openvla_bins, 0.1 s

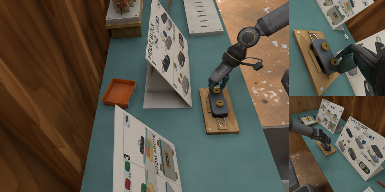R 269 -21 847, 12 64 76, -90 39 -18, 12, tips 15 22 105, 12 56 105, 6 38 53. Base. Camera 724, -12 -64 -76

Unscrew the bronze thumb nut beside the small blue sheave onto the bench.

128 128 128 123 100 95 0 128 128 128 128 128 128 128 128 128 128 128 128
